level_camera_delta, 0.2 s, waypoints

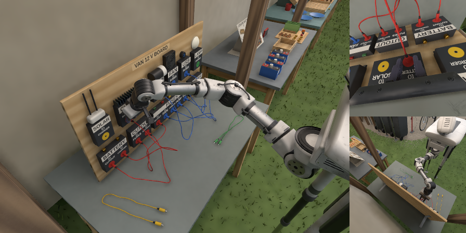R -198 651 689, -38 88 29, -60 1 -80, 29. Base. Camera 946, -1 68 73, 100 1 0

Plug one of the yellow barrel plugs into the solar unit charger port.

R525470482 B500500500
